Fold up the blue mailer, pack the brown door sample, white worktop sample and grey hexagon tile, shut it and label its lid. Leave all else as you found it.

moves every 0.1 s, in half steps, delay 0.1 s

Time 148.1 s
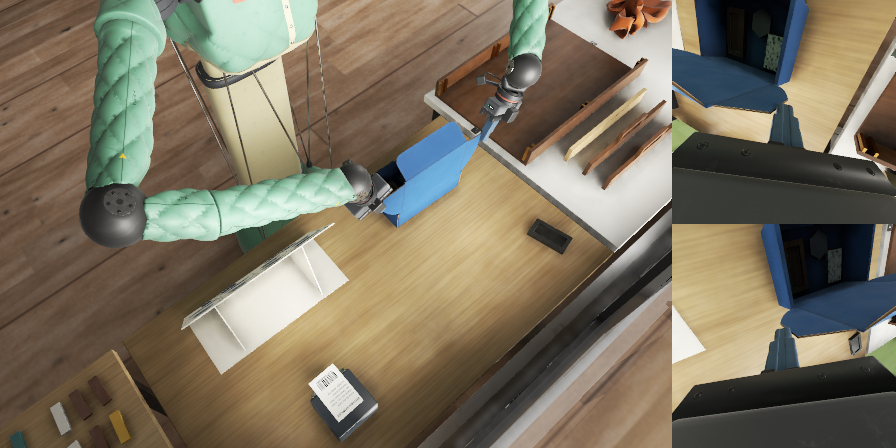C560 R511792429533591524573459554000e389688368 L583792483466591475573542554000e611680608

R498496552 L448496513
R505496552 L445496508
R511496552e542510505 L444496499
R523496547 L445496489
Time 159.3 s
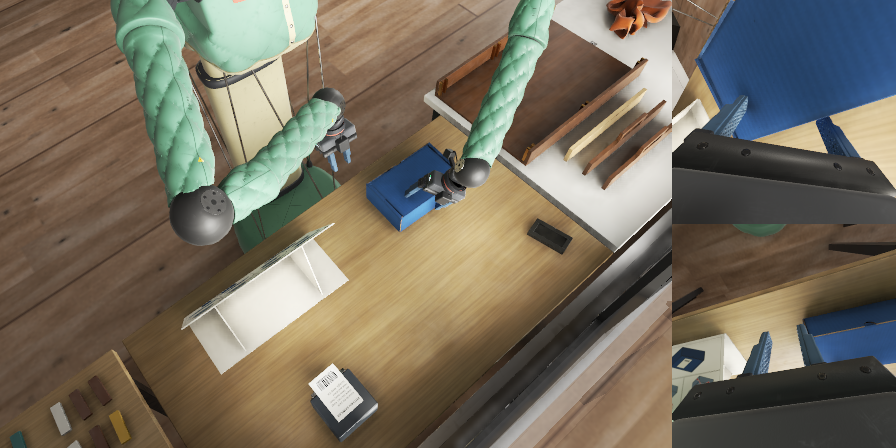C560 R483801470509599488581499559036e418703375 L542820451450586515585551489096e609702540

L508448482488506490500
R499498502 L510452469478512483500
L511452459471516480500
L509454459469516480500e503470490
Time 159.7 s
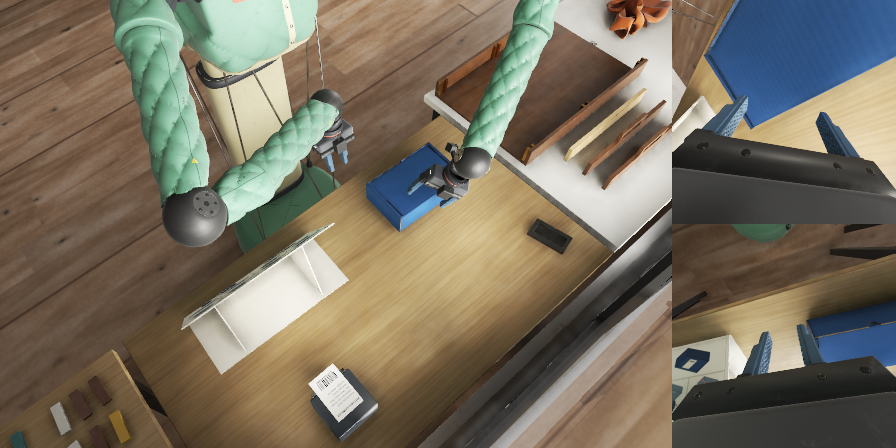C560 R483801470509599489581500559036e418703375 L544812446458591508588542479096e611697540

L507456456469516480500e502472488
L504460455469516480497e500474485
L502468454469514480500
L498472451469514480496
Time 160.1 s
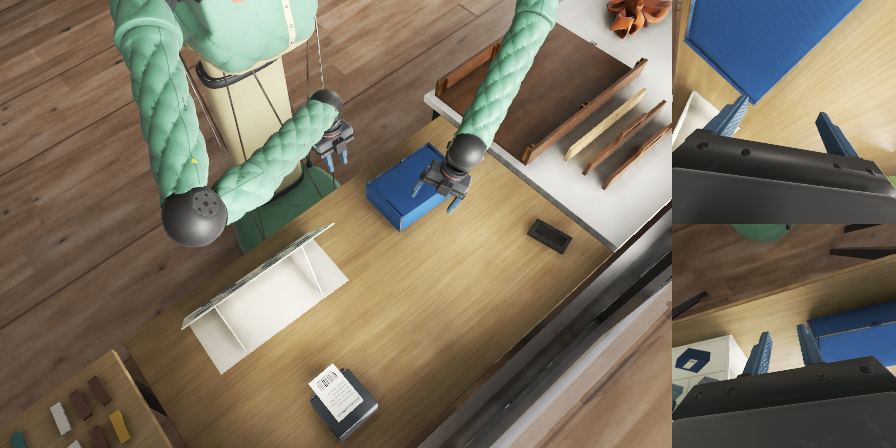C560 R483801470509599489581500559036e417703375 L546803436472596491589522461093e612689540

L495478450471516480500
L491482449471516480497
L489488446471514480500
L488492446469514480496
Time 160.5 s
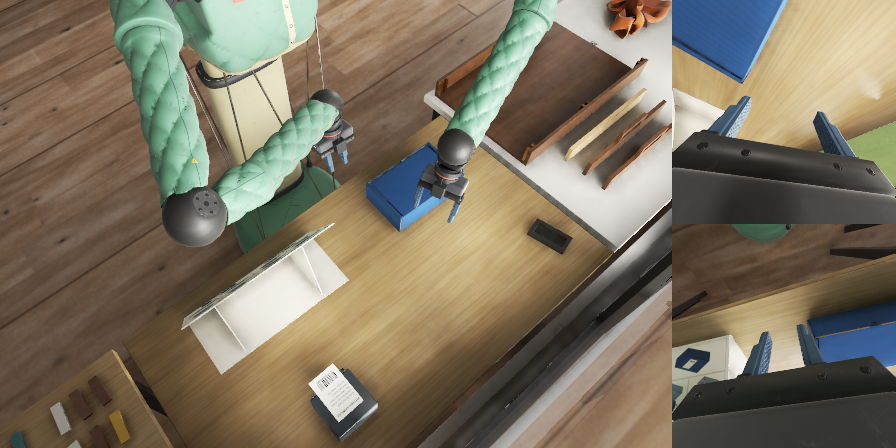C560 R483801470509599489581500559036e418703375 L546799424485594470585497447088e611688536

L484494445469516480500e489520469
L482498444469516480497
L481498442469516480500
L481502442469514480496
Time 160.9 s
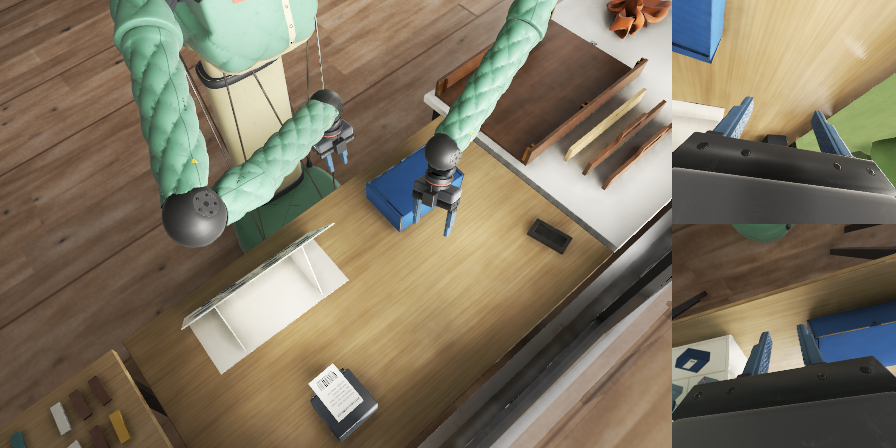C560 R483801470509599489581500559036e418703375 L543799413493588453577475442081e610691533

L481500442469514480500
L478502443469516480495
L476502442469516480500
L472502441469516480495e474562475
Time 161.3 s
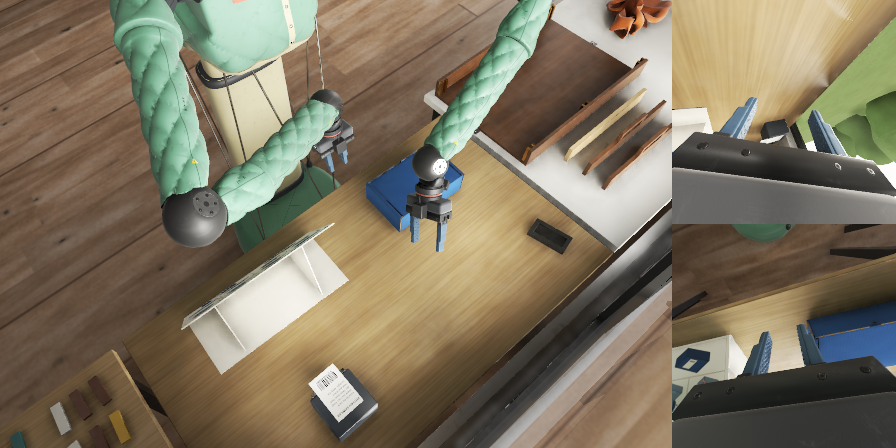C560 R483801470509599489581500559036e418703375 L539800399499574433563449442072e605705529

L470504442469514480500e470566474
L470504440469514480494e467572477
L463508442469516480500e463576478
L461508444469516480493e459578477
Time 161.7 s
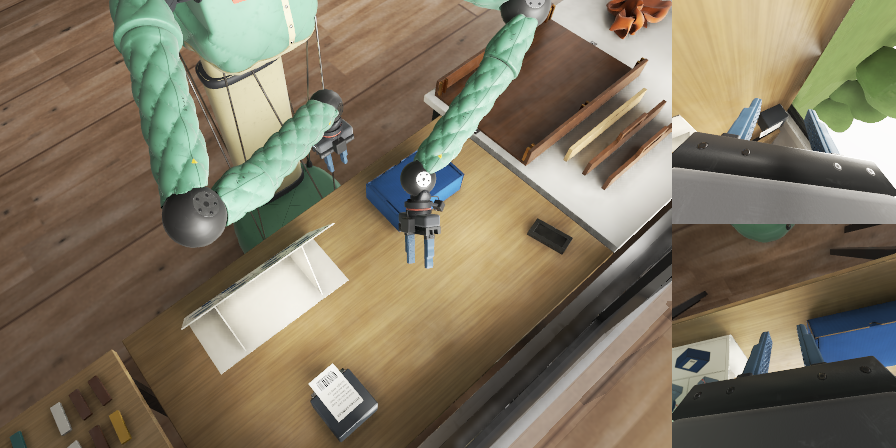C560 R483801470509599489581500559036e418703375 L533801388500559420550430449061e601715526

L457510443469514480500e453584477
L453512443469514480492e448586478
L447514442469516480500
L445516441469516480492
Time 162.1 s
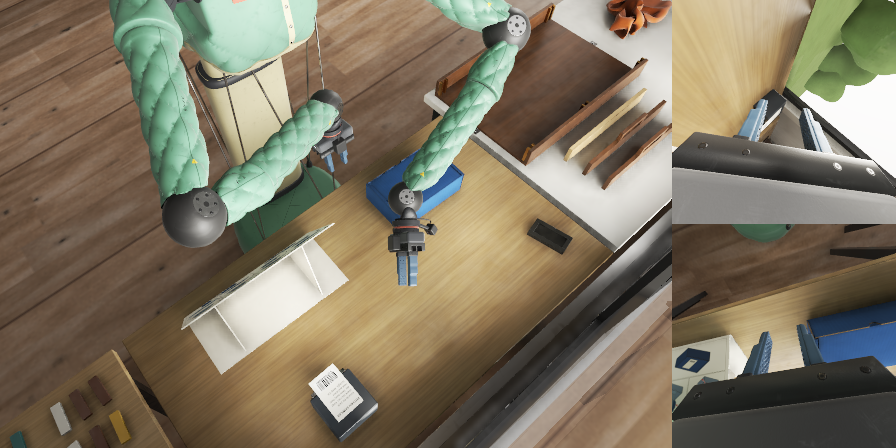C560 R483801470509599489581500559036e418703375 L523804373497538407531412463046e590735521

L437520439469516480500e422598476
L434520437469514480494e413594469
L423522432471514480500e402590459
L417524430476512484500e397580449
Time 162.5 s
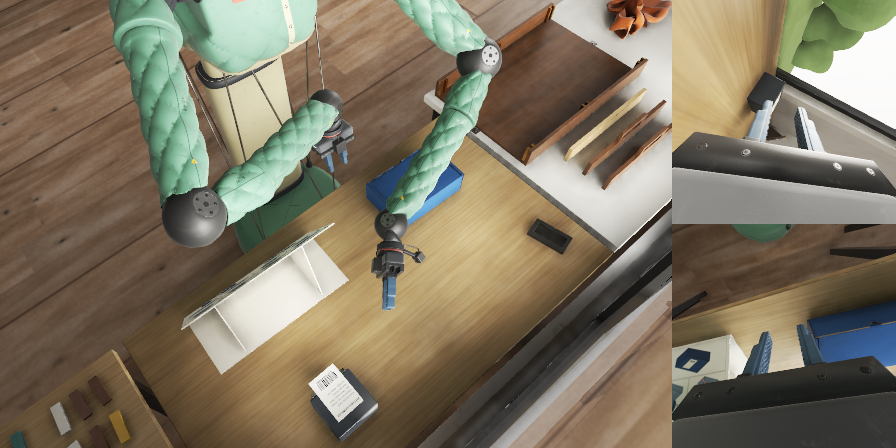C560 R483801470509599489581500559036e418703375 L511808361491520402516404479032e578749517

L411524428484508491500e396560436
L410522432491502495500e401542429
L410520434e402528425
L415520442498500499497e407520429
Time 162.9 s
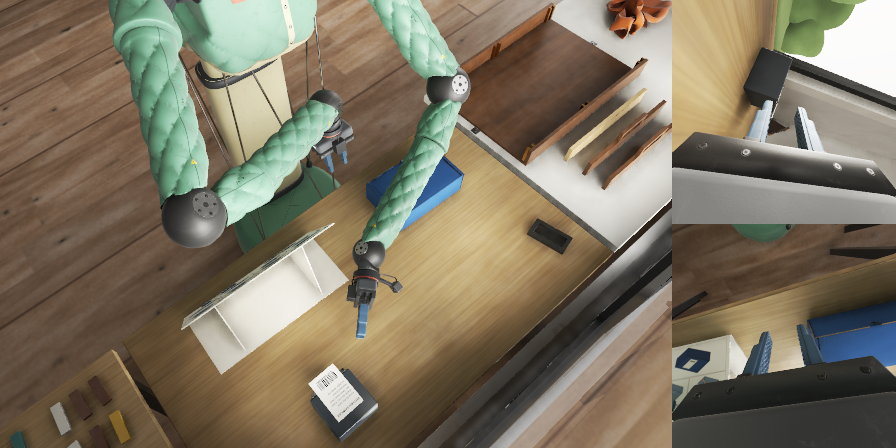C560 R482801469509599489581499559036e418703375 L492813346487510401509401489032e559762506

L446510464500500500497
hold
hold
hold
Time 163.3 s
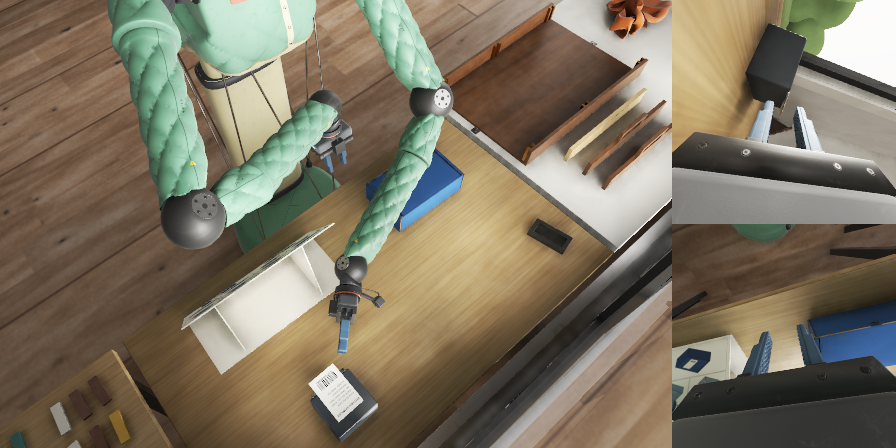C560 R482801469509599489581499559036e418703375 L483816339487510401509401489029e547764497

hold
hold
L497496501
hold
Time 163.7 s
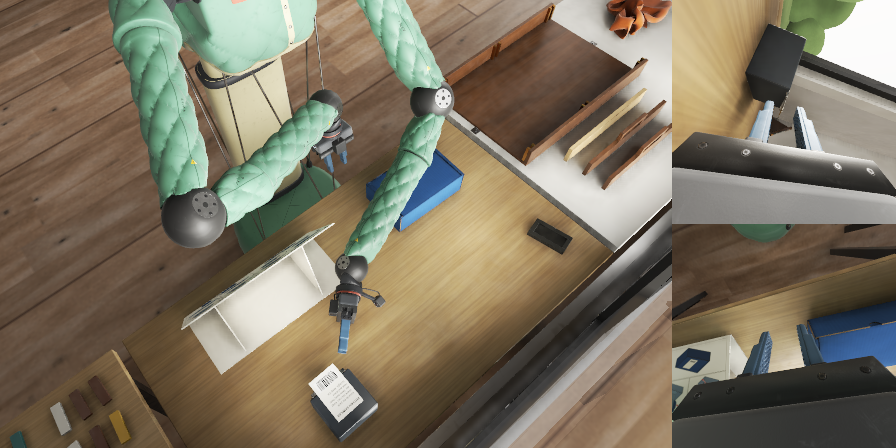C560 R482801469509599489581499559036e418703375 L483816339487510401509401489029e547764497

hold
hold
hold
R501498504 L501494504
R502498507499500502500 L503492505
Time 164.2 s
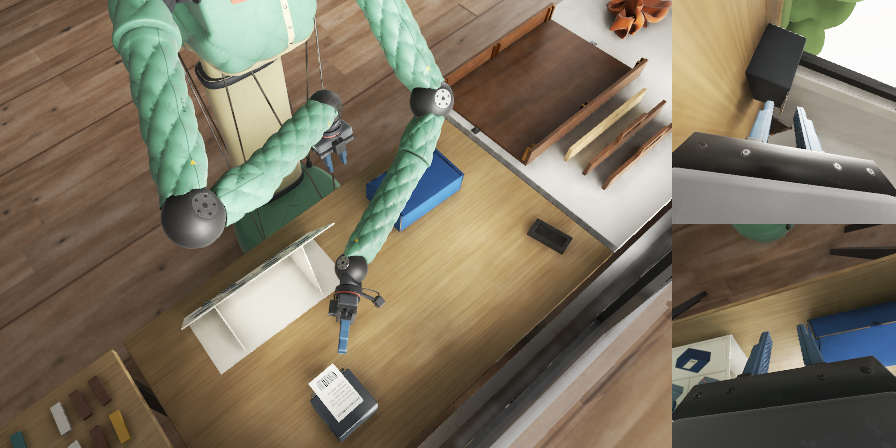C560 R482801469509599489581499559036e418703375 L483816339487510401509401489029e547764497

hold
R503498505
hold
hold
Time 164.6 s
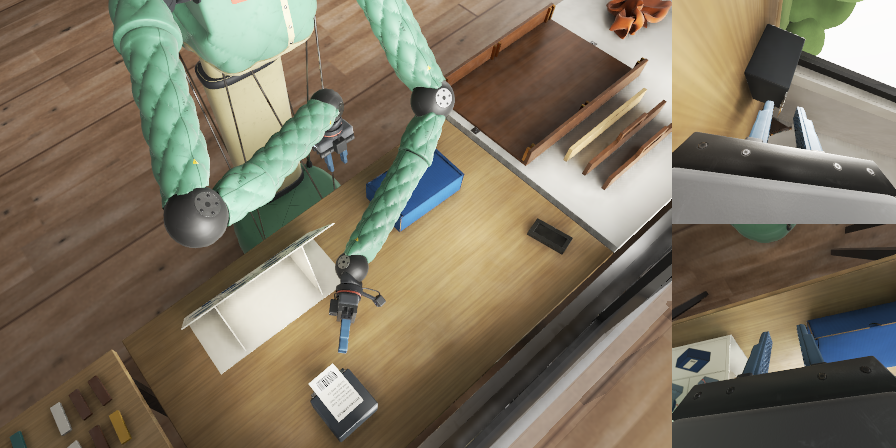C560 R483801470508599489581500559036e419704376 L484815339487510401509401489029e548764497

L479498473
L458498441
L447496433
L457498445e431488441
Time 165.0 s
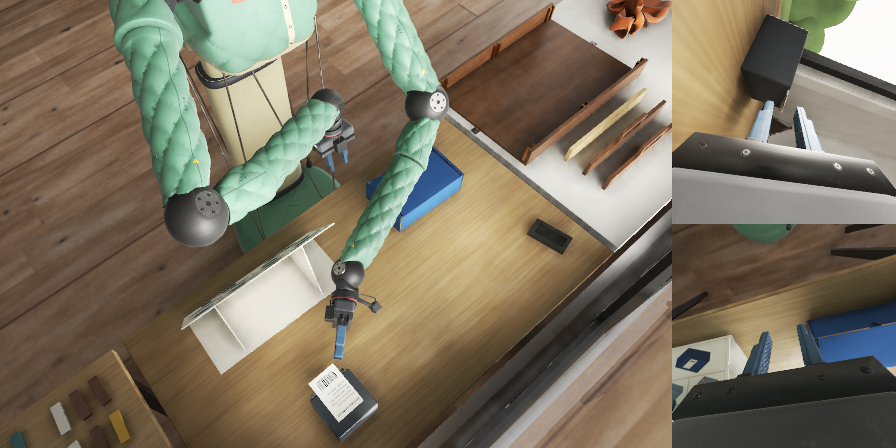C560 R483801470508599489581500559036e419704376 L479816333487510401509401489029e541764492

L471496466
L485494481
L495496496
L499494502
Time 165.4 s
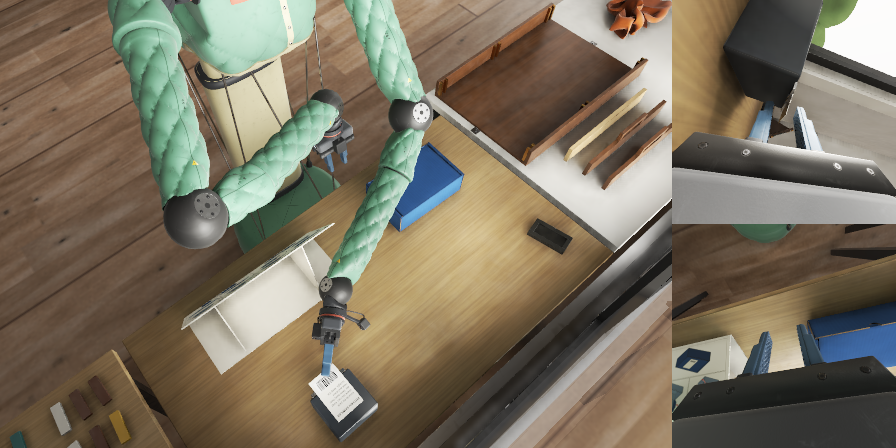C560 R483801470508599489581500559036e419704376 L473816324487510401509401489029e532763484

L499494504500500500471
hold
hold
hold
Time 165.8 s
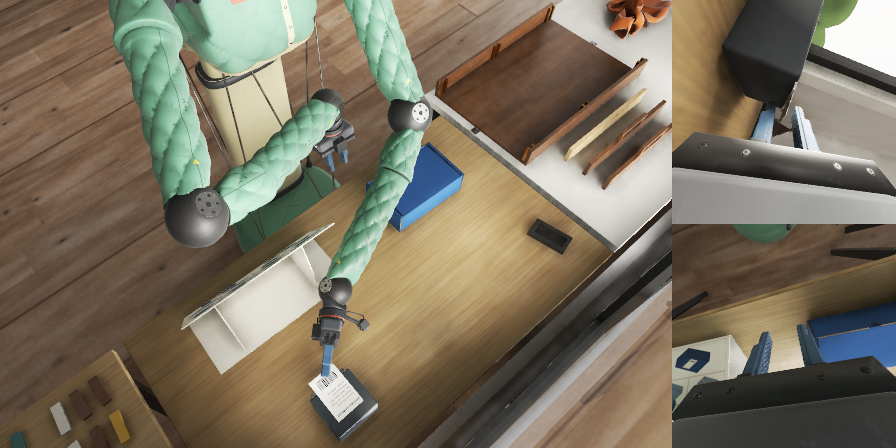C560 R483801470508599489581500559036e419704376 L473816324487510401509401489013e531763484

L499500504
L499492504
L500478508
L509454519
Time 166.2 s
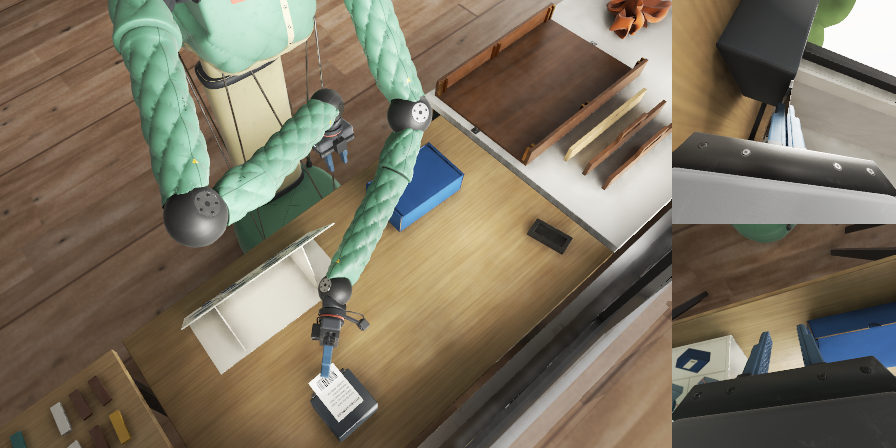C560 R483801470508599489581500559036e419704376 L473815324487509401508401490000e531763484

L522436536
L546434548e573478527
L555448551e572476531
L542470534
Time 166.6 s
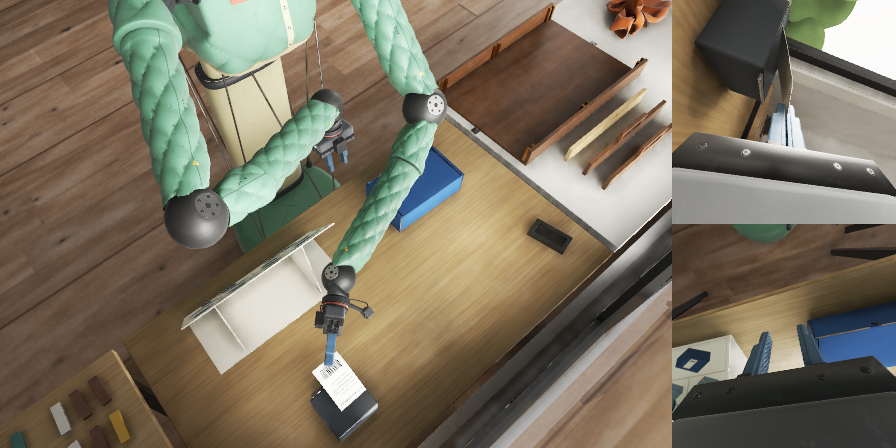C560 R483801470508599489581500559036e419704376 L477805329487510401509401489000e544760489

L511488512
hold
L496496501
hold
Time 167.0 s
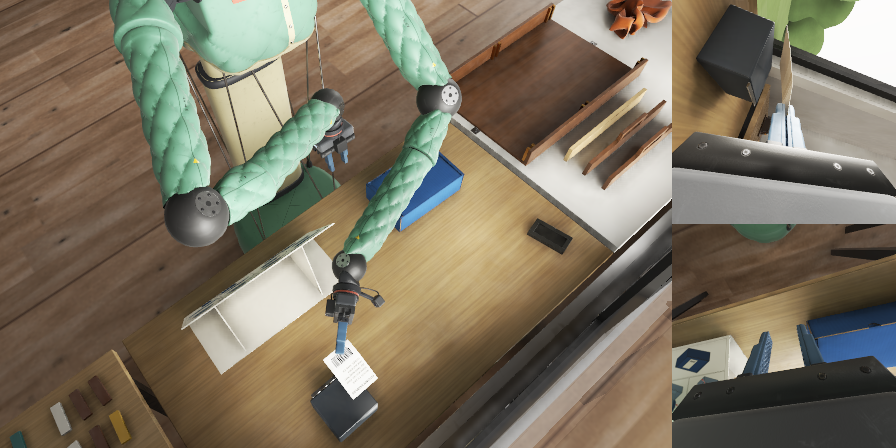C560 R483801470508599489581500559036e419704376 L482801333487510401509401489000e550757492

hold
L533494535
L565492566e558500556
L585492583e574496571
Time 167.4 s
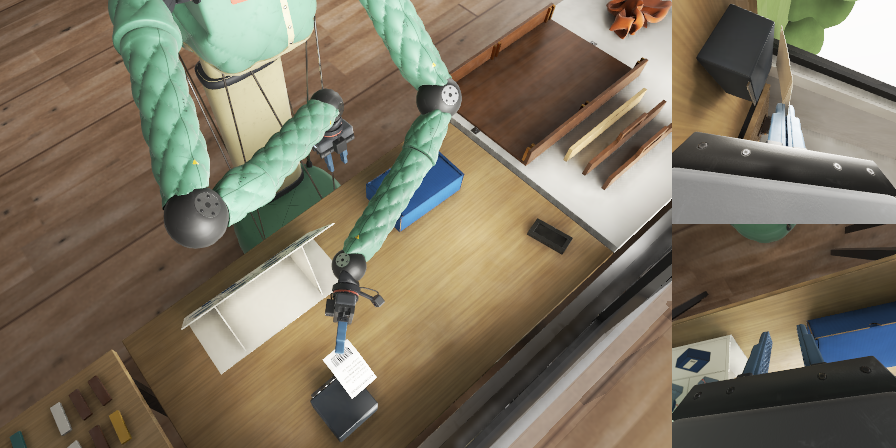C560 R483801470508599489581500559036e419704376 L484801336487510401509401489000e552758494

L577490581e564496570
L579494581e562496576
L576492578e556494576
L573494581e555494580
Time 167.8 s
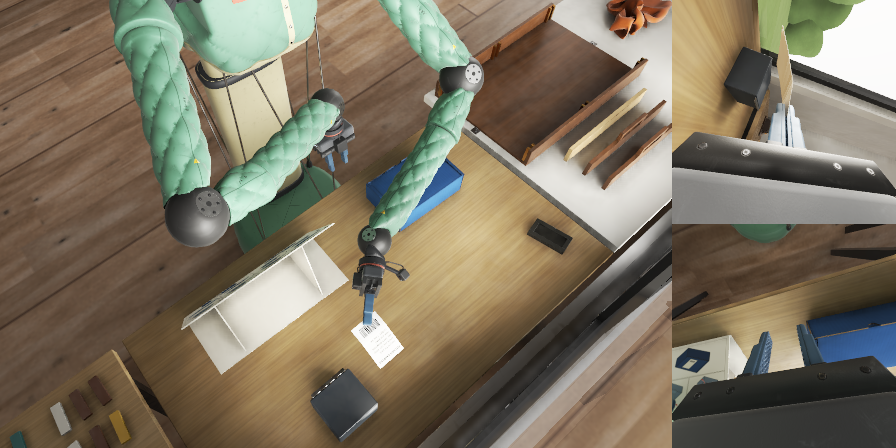C560 R483801470508599489581500559036e419704376 L501800353487510401509401489000e569756511

L566494584e548494580
L561494592e549492584
L550492595501502498500e543488583
L539494602501502496500e540486586
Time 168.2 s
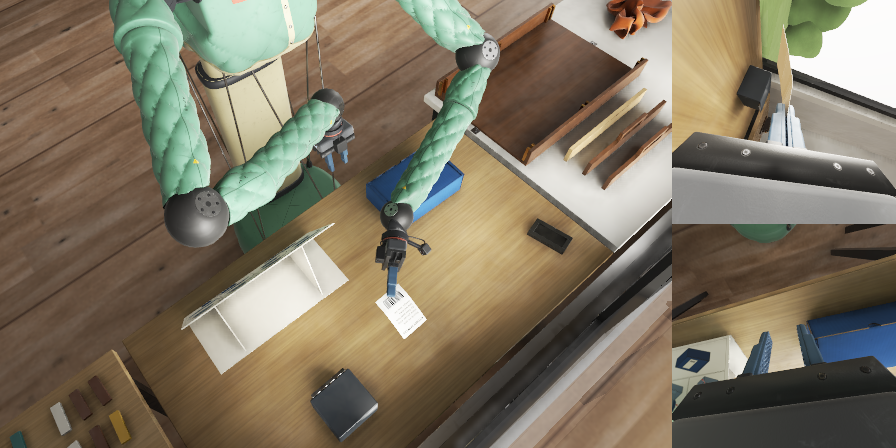C560 R483801470508599489581500559036e419704376 L516800370487510401509401489000e581753529

L528494605e534486584
L516498610501500496500
L506498609502502494500
L500496609504502495500e526482579
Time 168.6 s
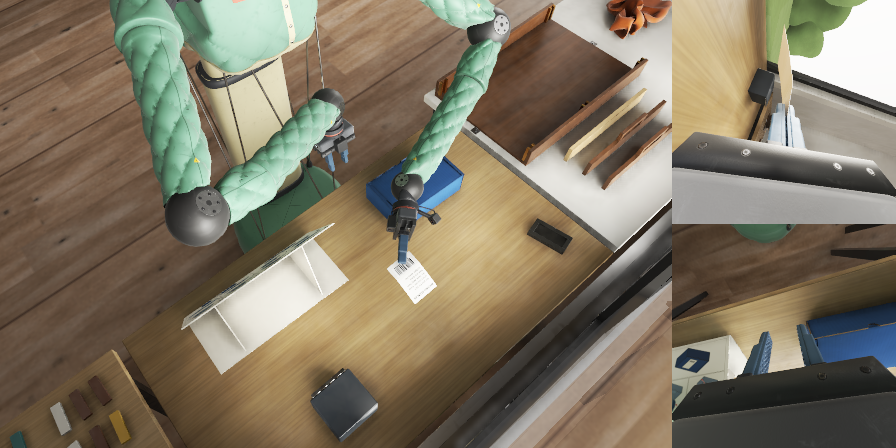C560 R483801470508599489581500559036e419704376 L523799393487512402506401487000e590749549

R502498494 L499498611503502497500e524478579
R527494469504500501500 L498496608501502496500e520478577
R552492441509500505500 L498498606501502496500e515478578
R565490426510500507500 L498498606503502497500e515476580
